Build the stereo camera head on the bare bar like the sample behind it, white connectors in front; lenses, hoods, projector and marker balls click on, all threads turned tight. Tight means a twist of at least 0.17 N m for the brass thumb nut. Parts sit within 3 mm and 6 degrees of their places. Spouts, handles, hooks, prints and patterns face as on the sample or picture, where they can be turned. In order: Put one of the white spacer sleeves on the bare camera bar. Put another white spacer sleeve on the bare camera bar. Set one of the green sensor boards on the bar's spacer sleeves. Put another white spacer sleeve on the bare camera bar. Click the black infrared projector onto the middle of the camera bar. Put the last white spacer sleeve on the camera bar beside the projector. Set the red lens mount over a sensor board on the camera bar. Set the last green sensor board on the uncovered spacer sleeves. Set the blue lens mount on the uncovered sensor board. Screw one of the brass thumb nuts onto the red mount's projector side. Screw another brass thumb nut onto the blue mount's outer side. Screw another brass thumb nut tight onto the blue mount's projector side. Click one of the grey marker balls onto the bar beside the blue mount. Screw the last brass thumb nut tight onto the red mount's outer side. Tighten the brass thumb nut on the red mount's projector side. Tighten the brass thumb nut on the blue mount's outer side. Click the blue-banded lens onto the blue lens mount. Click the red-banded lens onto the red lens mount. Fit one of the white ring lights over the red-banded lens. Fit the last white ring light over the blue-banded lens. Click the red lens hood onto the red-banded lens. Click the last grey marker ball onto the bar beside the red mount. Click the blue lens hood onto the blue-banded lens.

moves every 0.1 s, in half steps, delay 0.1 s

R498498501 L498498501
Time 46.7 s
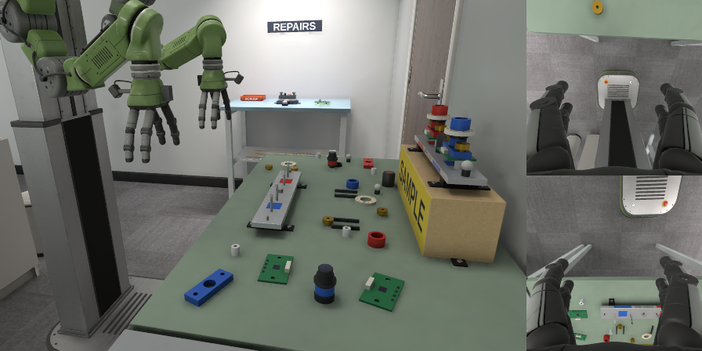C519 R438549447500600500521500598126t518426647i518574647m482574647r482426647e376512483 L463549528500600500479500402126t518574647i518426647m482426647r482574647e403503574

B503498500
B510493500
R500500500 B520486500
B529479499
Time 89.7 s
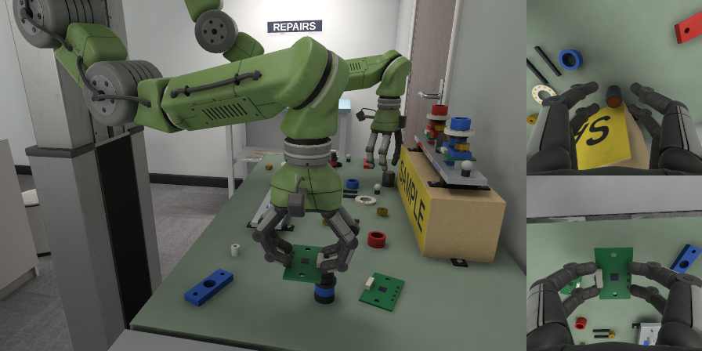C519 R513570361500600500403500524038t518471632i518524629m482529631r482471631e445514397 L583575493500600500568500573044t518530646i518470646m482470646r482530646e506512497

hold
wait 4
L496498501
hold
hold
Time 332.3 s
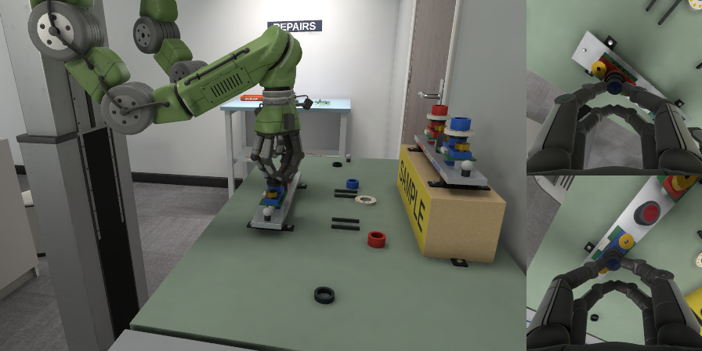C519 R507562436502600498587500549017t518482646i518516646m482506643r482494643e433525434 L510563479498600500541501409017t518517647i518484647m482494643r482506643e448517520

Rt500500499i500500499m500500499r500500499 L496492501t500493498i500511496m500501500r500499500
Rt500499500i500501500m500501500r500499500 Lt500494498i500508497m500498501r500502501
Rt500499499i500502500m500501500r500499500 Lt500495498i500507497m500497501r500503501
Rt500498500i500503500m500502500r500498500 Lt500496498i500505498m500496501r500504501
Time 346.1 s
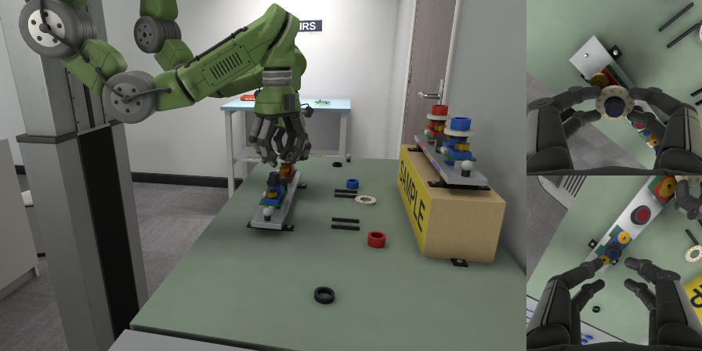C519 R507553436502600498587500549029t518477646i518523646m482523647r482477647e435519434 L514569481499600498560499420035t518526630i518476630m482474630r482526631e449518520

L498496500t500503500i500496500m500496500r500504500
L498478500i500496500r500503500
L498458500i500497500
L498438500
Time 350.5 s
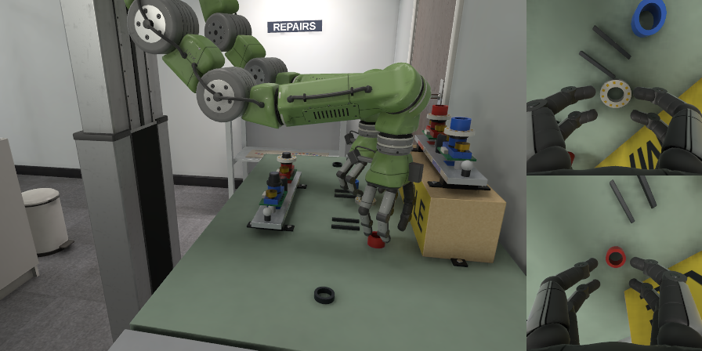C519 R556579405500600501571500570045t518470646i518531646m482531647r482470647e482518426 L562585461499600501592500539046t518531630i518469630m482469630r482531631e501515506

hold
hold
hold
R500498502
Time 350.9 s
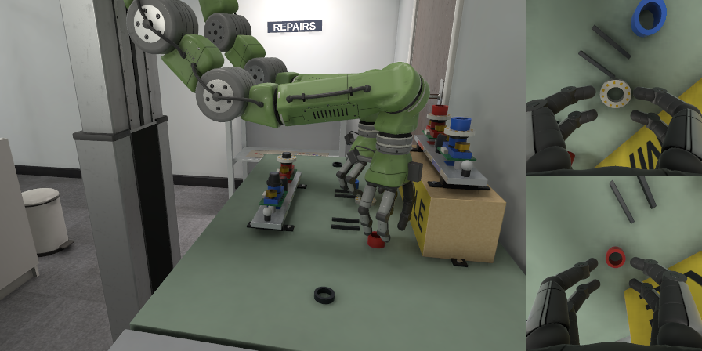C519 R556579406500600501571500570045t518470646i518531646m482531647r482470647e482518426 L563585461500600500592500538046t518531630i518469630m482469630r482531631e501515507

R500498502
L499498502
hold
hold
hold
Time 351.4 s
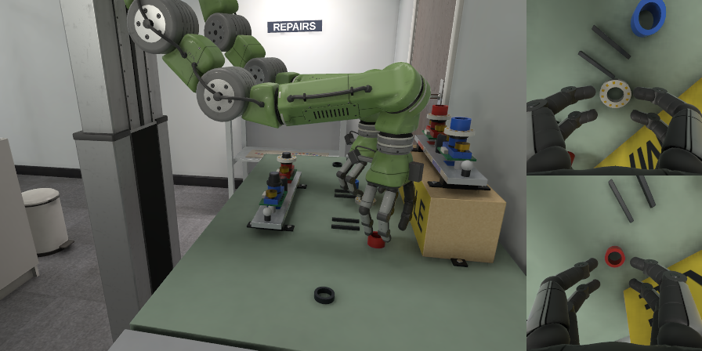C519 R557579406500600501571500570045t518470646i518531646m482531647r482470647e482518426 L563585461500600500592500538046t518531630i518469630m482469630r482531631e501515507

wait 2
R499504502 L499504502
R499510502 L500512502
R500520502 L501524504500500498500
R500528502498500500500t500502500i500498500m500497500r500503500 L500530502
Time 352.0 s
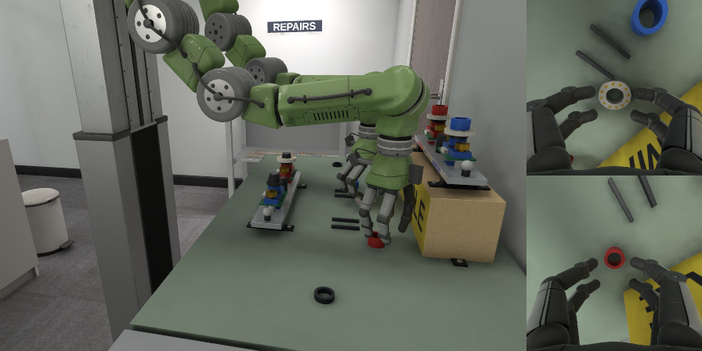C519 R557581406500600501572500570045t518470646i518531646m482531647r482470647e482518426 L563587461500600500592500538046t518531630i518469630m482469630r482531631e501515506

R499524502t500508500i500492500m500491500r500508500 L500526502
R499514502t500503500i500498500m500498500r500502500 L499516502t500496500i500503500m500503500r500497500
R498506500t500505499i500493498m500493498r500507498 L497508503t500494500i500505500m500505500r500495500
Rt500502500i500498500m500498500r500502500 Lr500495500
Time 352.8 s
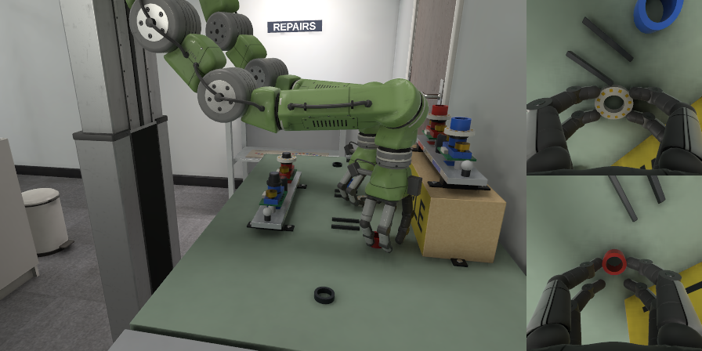C519 R557586406500600500572500570031t518477647i518524647m482521647r482478646e483518426 L563592461500600500592500538036t518527630i518475630m482473630r482525630e501516506

R499500502t500510496i500484495m500486495r500514495 Lt500498500i500503499m500504499r500497499
Rt500513495i500480493m500483493r500517493 Lt500496499i500506498m500507498r500494498
Ri500482493m500488495r500512495 L499502502500500500500t500494498i500508496m500509496r500491496
Rt500515495i500479492m500492497r500508497 Li500508497m500508497
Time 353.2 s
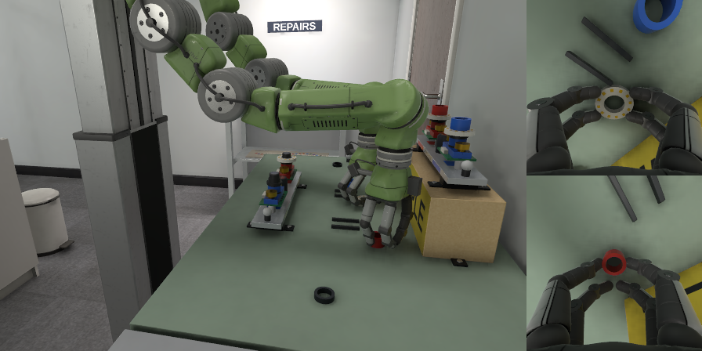C519 R557586406500600500572500570028t518479646i518522646m482507641r482493641e483518426 L563592461500600500592500538034t518526630i518476630m482475630r482524630e501516506

Ri500480493m500495499r500505499 L498500500
R499492502 L498494500r500492497
R498484500t500514495m500496499r500504499 L496484501
R498466499t500513496i500482494m500498499r500502499 L492458500
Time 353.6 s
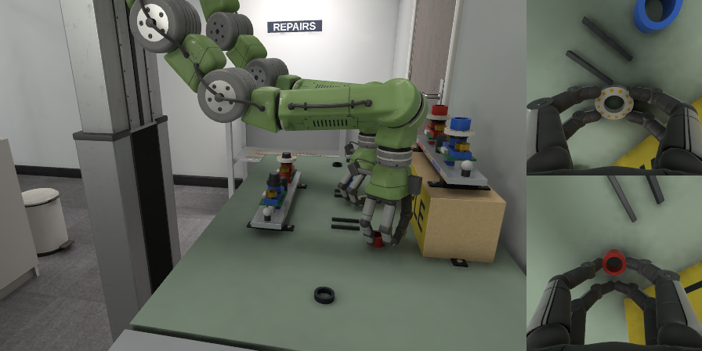C519 R557585406500600500571500570027t518479646i518522646m482506642r482494642e483518426 L563591461500600500592500538034t519526630i518475630m482475630r482524630e501516506

R495448495t500511497i500484495m500499500r500501500 L483434496500502500500e487506505
R486438483t500510497i500485496m500500501r500499501 L458412487500506500500
R476438469i500487496m500502501r500498501 L431402477500508500500
R467452448t500508498i500488497m500503501r500497501 L404402467500512500500
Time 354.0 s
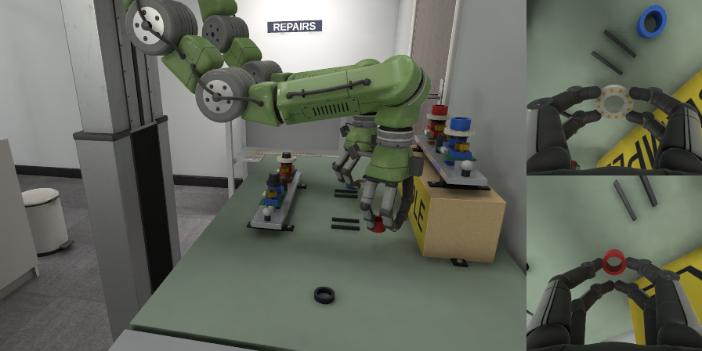C519 R555573402500600500571500570028t518479646i518522646m482507643r482492643e481518425 L555574458501600499594499535034t519526630i518475630m482475630r482524630e495517508

R457472432t500507498i500490497m500504501r500496501 L386412461500514502500
R453488421t500506498i500491497m500504501r500495501 L379436456500516502500
R452496419i500492498m500504501r500496501 L379462456500516502500
R453500421t500507498i500491498m500501501r500499501 L379482456500516502500
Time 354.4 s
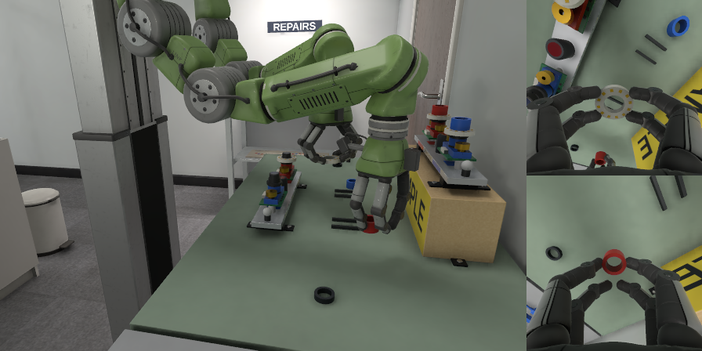C519 R547569388500600500571500570028t518478647i518523646m482511644r482488644e478518421 L534560450502600499597499526034t519526630i518475630m482475630r482524630e486517508

R454500426t500509497i500487496m500497499r500503499 L381494458500514502500
R462498441t500511497i500484495m500494498r500506498 L395502463500512502500
R471498455i500485495 L411506471499512502500
R484498475t500509497i500486496m500499500r500502500 L441512483499508502500
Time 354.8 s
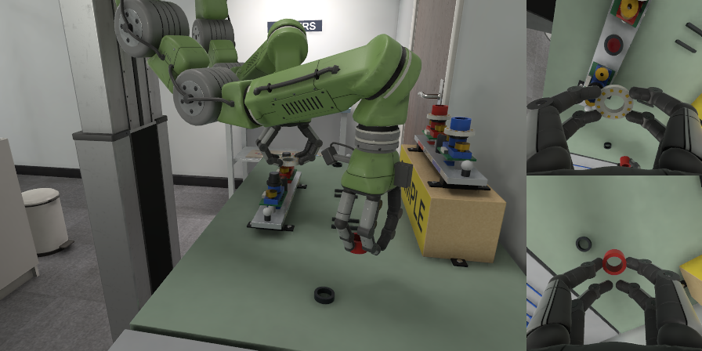C519 R537570372500600500571500570028t518479647i518522647m482508643r482492642e474517415 L509560441502600499599499515034t519526630i518475630m482475630r482524630e476519509

R491498490t500508498i500489497m500503501r500498501 L470518493
R498498499t500506498i500491498m500505502r500495502 L489512498
Rt500504499i500493498m500506502r500493502
Ri500495499m500506502r500493502
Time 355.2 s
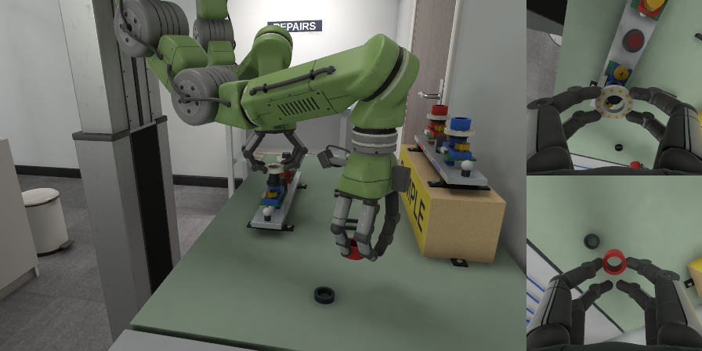C519 R537570370500600500571500570029t518478647i518523647m482512644r482488644e474517415 L505562440501600499599499514034t519526630i518475630m482475630r482524630e475520509

Rt500503499m500505501
Rt500505498i500493498m500501500r500499500
Rt500507498i500490497m500497499r500503499
Rt500509497i500486496m500493498r500507498 L499498502
Rt500511497i500484495m500492497r500509497
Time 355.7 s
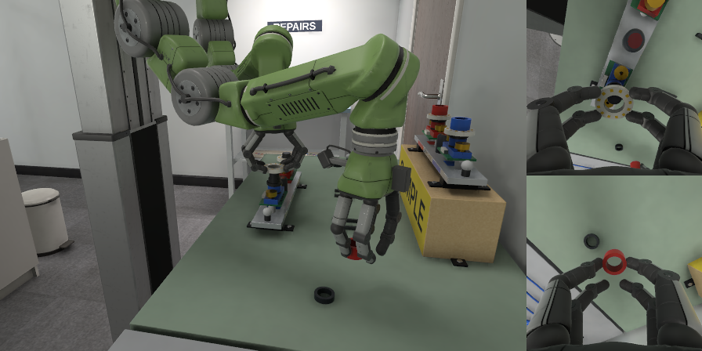C519 R536570370500600500572500570029t518478647i518523647m482514645r482486645e474517415 L505562440501600499599499514034t519526630i518475630m482475630r482524630e475520509

Rt500510497i500485495r500506498
Rt500509497i500487496m500499500r500501500
Rt500506498i500490497m500504502r500496502
Rt500505498i500493497m500506502r500494502
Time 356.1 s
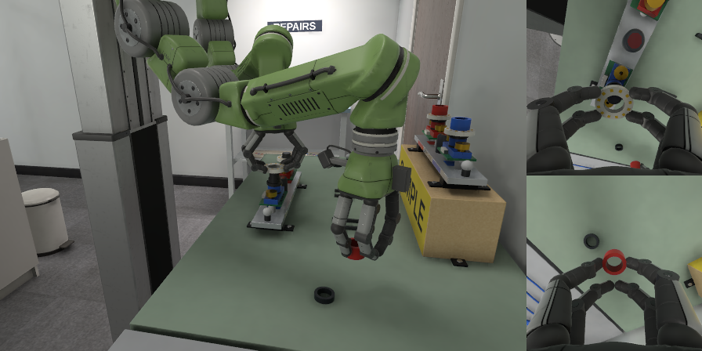C519 R537570370500600500572500570028t518478647i518522647m482509643r482491643e474517415 L505562440501600499599499514034t519526630i518475630m482475630r482524630e475520509

Rt500504499i500494498m500507502r500493502
Rt500503499i500496499m500506502r500494502 L499500502500502498500
Rt500506498i500491498m500500499r500500499 L499502504501504498500
Rt500510497i500486496m500493497r500507497 L499506504
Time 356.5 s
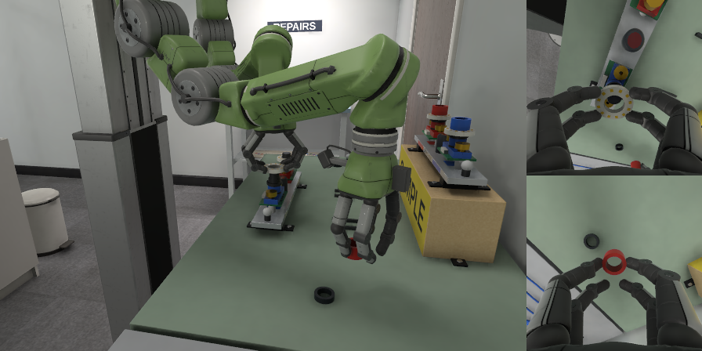C519 R537570370500600500572500570029t518478647i518523647m482515645r482484645e474517415 L505562440501600499599499513034t519526630i518475630m482475630r482524630e475520509

Rt500511497i500484495m500491497r500509497 L499512502502502500500
Rt500512496i500483494m500492497r500508497 L499516502
Rt500511496i500484495m500496499r500504499 L499518502
Rt500509497i500487496m500501501r500498501 L499516502
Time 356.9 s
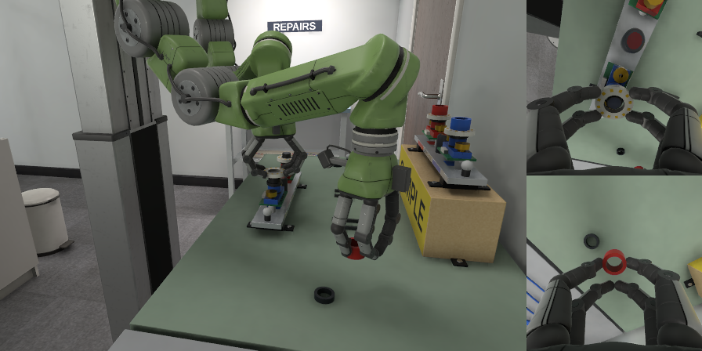C519 R537570370500600500572500570028t518479647i518522646m482507642r482493642e474517415 L505566440502600501599498511034t519526630i518475630m482475630r482524630e475521509

Rt500506498i500490497m500505502r500495502 L499514502
Rt500505498i500492498m500506502r500494502 L499508502
Rt500504499i500493498m500506502r500494502
Rt500506498i500492498m500503501r500497501
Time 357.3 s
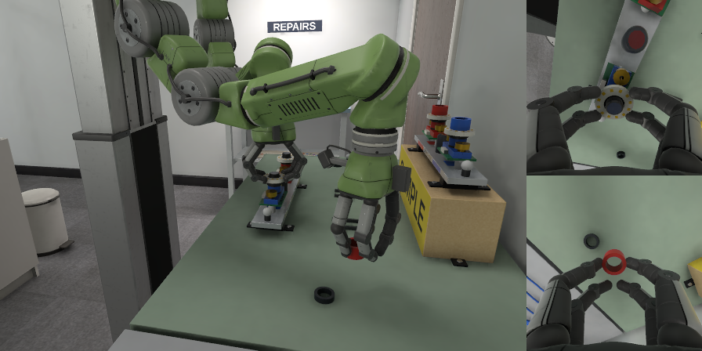C519 R537570370500600500572500570029t518478647i518523646m482512644r482487644e474517415 L505568440502600500599498512034t519526630i518475630m482475630r482524630e474521509

Rt500509497i500488496m500497499r500503499
Rt500510497i500486496m500494498r500506498
Rt500511496i500485495m500494497r500506497 L499500502
Rt500510497m500497499r500504499 L499502502
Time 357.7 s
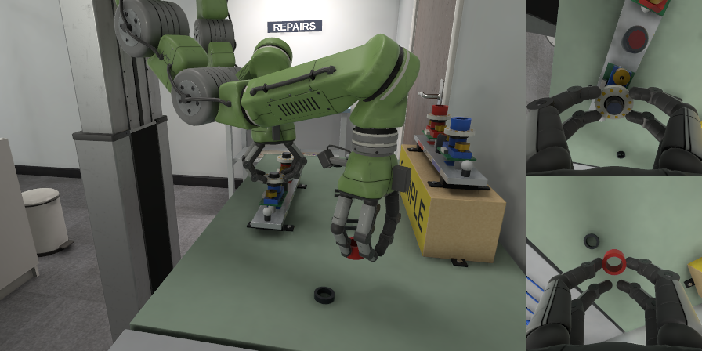C519 R537570370500600500572500570028t518479646i518522646m482509643r482491643e474517415 L505568440502600500599498512034t519526630i518475630m482475630r482524630e474522509

Rt500509497i500487496m500501500r500501500 L500502502
Rr500498501 L500502502
Rt500508498i500489497m500502501r500497501 L499502502t500498499i500504499m500504499r500496499
Rt500507498m500502501r500497501 L499500502500502500500t500501500i500501500m500501500r500499500
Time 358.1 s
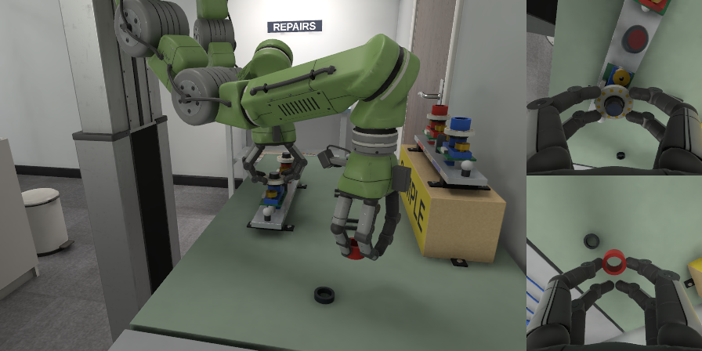C519 R537570370500600500572500570028t518479646i518522646m482509643r482491643e474517415 L505569440502600500599498512034t519526630i518475630m482475630r482524630e475522509

Li500499500m500499500r500501500
Ri500490497m500502501 Lt500502500i500498500m500498500r500502500
Rr500499500 L499498502500498500500t500502500i500497500m500497500r500502500
Lt500503500i500497500m500497500r500503500
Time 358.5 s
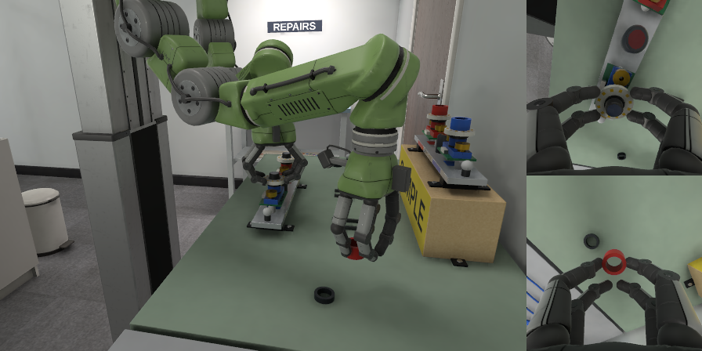C519 R537570370500600500572500570028t518478647i518522646m482511644r482489644e474517415 L505569440501600501599499511038t519528630i518474630m482473630r482526631e475522509

L499488502i500497500r500503500
L499470502r500503500
Rt500508498i500489497m500499500r500501500 L499456502
L499452502i500499500
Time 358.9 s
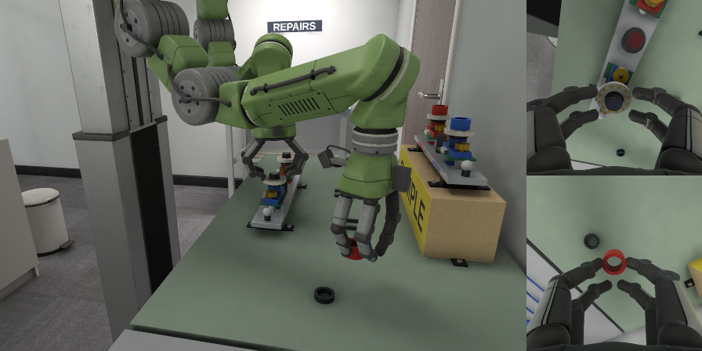C519 R537570370500600500572500570028t518478647i518522646m482511644r482489644e474517415 L505563440501600500599498512043t519530630i518471630m482471630r482529631e475520509

Rm500499499 L499464502
L499482502
Rt500507498i500491498m500502501r500498501 L499496502500500500500
Rt500506498i500492498m500503501r500497501
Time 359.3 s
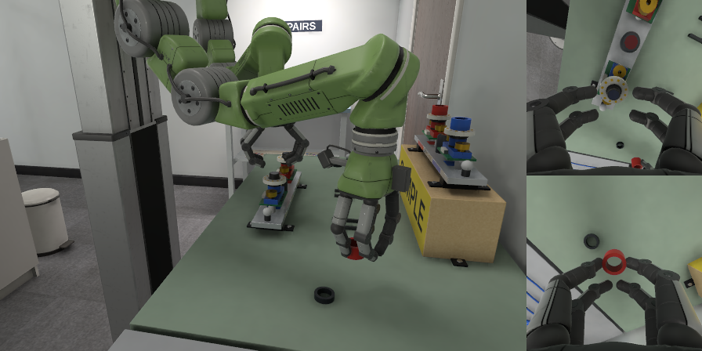C519 R537570370500600500572500570028t518478647i518522646m482510643r482489644e474517415 L505559440501600501599498512044t519530630i518470630m482471630r482530631e475518508

Rt500505498m500503501r500497501
Ri500492498r500497501 Lt500501503i500498503m500498503r500502502
Lt500509509i500489510m500488510r500511510
Rm500501500r500499500 Lt500523516i500473516m500473516r500527516
Lt500537513i500468513m500467513r500532513
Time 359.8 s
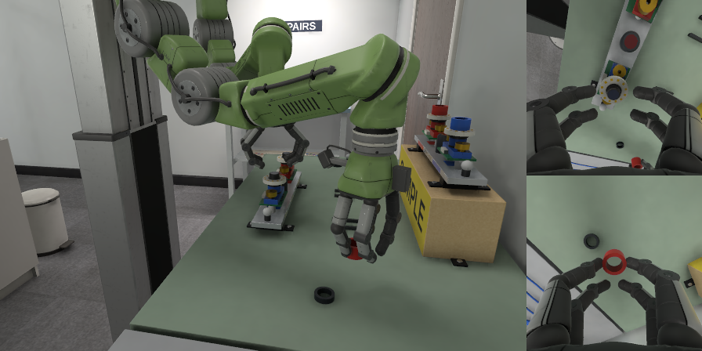C519 R537570370500600500572500570029t518478647i518523647m482513645r482486645e474517415 L505559440502600500599498512057t519536637i518463638m482463638r482537638e475518508

Li500473506m500473506r500527506
Lt500518500i500482500m500482500r500518500
Lt500508498
Lt500504499
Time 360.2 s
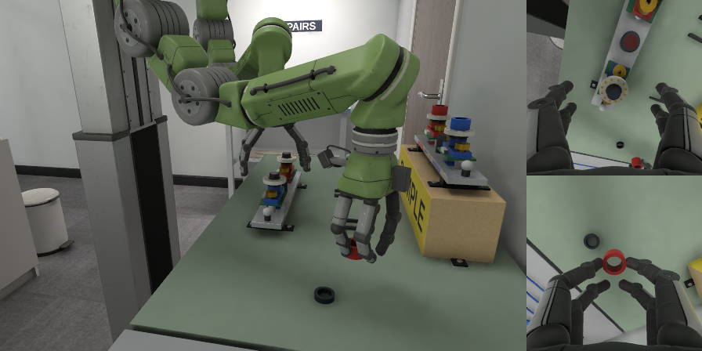C519 R537570370500600500572500570029t518478647i518523647m482514645r482486645e474517415 L505559440502600500599498512126t519571647i518429647m482428647r482571647e475518508

hold
Rt500507498i500490497m500498499r500502499 Li500499500r500501500
Rt500511497i500484495m500492497r500508497
R497494505t500513496i500482493m500490496r500510496 L499494504t500493500i500507500m500507500r500494500
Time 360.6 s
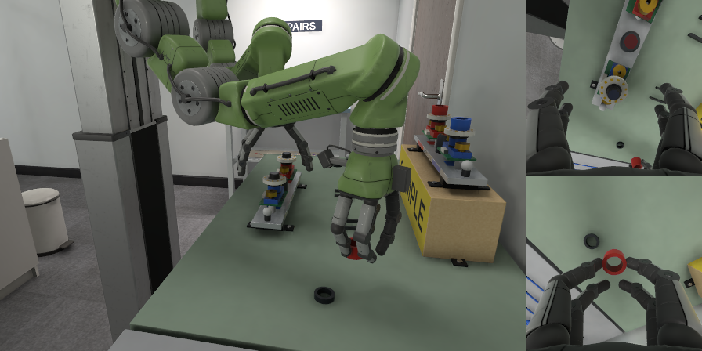C519 R537570370500600500572500570029t518478647i518523647m482514644r482486644e474517415 L505559440502600500599498512126t519574647i518426646m482426646r482574646e475518508

R498486509i500481493 L502486510t500488500i500513500m500512500r500488500
R495470524t500511497i500483495m500498500r500502500 L511482522t500489500i500512500m500512500r500488500
R490448545t500509497i500486496m500502501r500498501 L521486538t500491500i500512500m500512500r500489500
R485436569t500508498i500489497m500504502r500496502 L531492554t500494500i500512500m500512500r500488500
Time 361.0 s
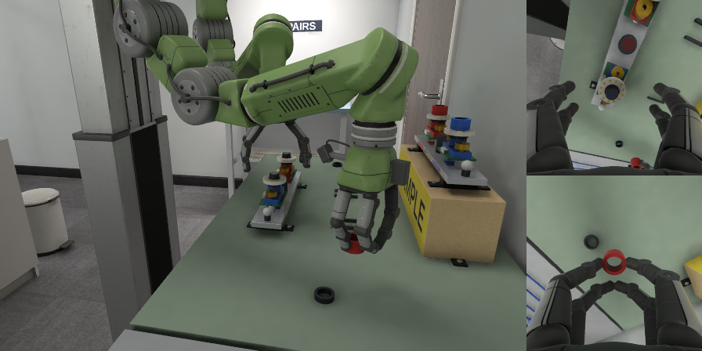C519 R536567372500600500572500570027t518479647i518522646m482507642r482493642e473517416 L506557442502600500599498512109t519563647i518438647m482438647r482563647e475517509

R482436592t500506498i500491497m500506502r500494502 L540496567t500495500i500512500m500512500r500488500
R481452605t500505498i500493498m500506502r500494502e467488545 L543498572t500495500i500512500m500512500r500489500e501502520
R480474609t500504499i500494499m500505502r500495502 L544500574t500493500i500512500m500512500r500488500
R478492610t500505499i500493498m500502501r500498501 L545502572t500492500i500512500m500512500r500488500
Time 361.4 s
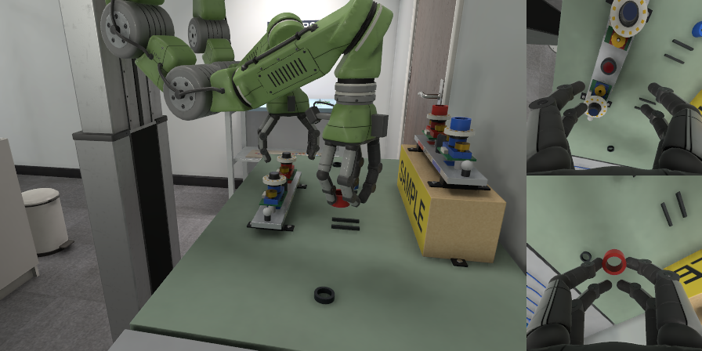C519 R533554393500600499571500570029t518478647i518523647m482513644r482487644e465516427 L516555456501600500599499512085t519554647i518454647m482454646r482548647e475518518

R478500610t500509498i500488497m500496499r500504499 L545502572t500491500i500512500m500512500r500488500
R480500609t500509497i500487496r500505498 L545498572t500491500i500512500m500512500r500488500
R478500610t500508498i500489497m500497499r500503499 L545498572t500491500i500512500m500512500r500488500
R479500612t500506498i500491497m500502500r500498500 L545500572t500491500i500511500m500511500r500488500
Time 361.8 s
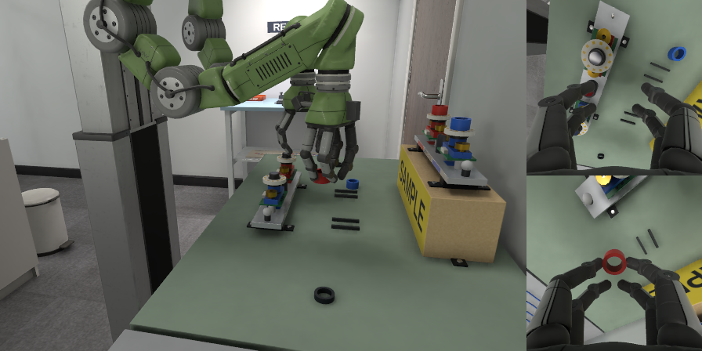C519 R529553413500600499572501570028t518479647i518523647m482511644r482489644e459517433 L524556470501600500599499511062t519545647i518466647m482466647r482535647e474518523

R479500612t500504498i500493498m500504501r500496501 L543500570t500489500i500505500m500505500r500495500
R478500610t500504499i500494499m500505502r500495502 L543500570t500488500i500504500m500504500r500495500
R480500609 L545498572t500488500
R480500609t500508498i500489497m500497499r500502499 L545498572t500498499i500506499m500506499r500493499
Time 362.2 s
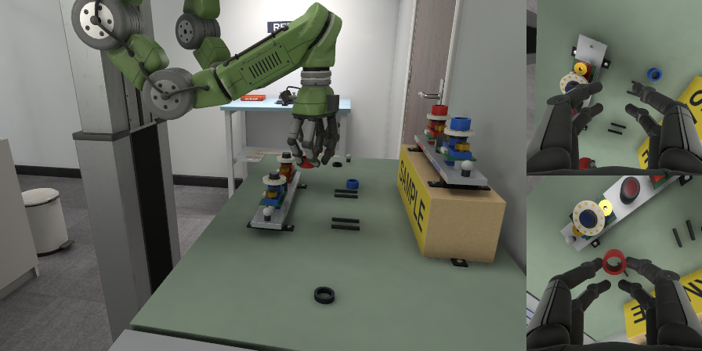C519 R524553439500600499572501570029t518478647i518523647m482515645r482485645e452519438 L536556487501600500599499511037t519529647i518476647m482476647r482525647e474517527

R478500610r500504498 L543500570t500498500i500501500m500501500r500499500
R478500608t500506498i500490497m500498499r500502499 L545500570500500500500t500497500
R480500607504500499500t500505498i500492497m500501500r500499500 L545498572
R481502597i500493498m500503501r500497501 L545498570502500500500
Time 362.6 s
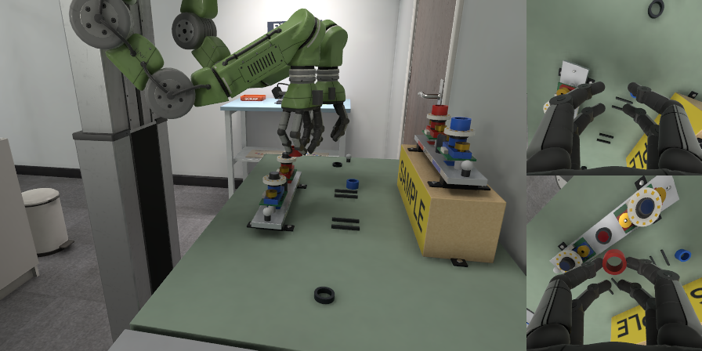C519 R521553459500600499572501570028t518479647i518523647m482512644r482488644e452519440 L544556500501600499599499512031t519526647i518478646m482478646r482522647e476517529

R484506580t500504499i500494498m500503501 L545498570i500499500m500499500
R488510556t500507498i500490497m500499500r500501500 L545498570
R493514530t500509497i500487496m500495498r500505498 L543498570
R494512512t500510497m500494498r500506498 L543502570
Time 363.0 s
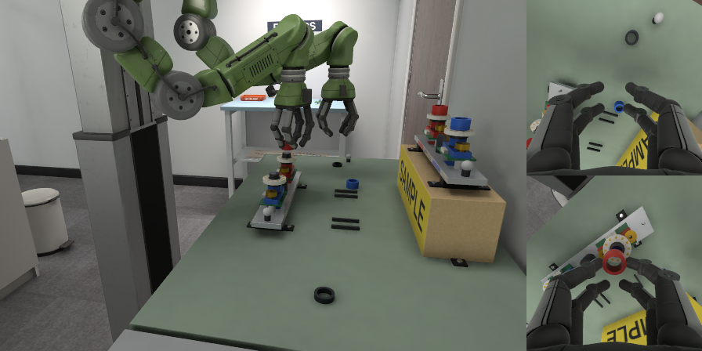C519 R518555477500600500572500570028t518478647i518523646m482514645r482486645e454521444 L556556517500600500599500511030t519523647i518477647m482477646r482523647e483515531

Rt500509497m500496499r500504499e491466496 L545510570e532482513
R498500500m500499500r500501500 L544528568
Rt500507498i500489497m500502501r500498501 L543554568
Rt500506498i500491497m500504501r500496501e493462496 L540574565
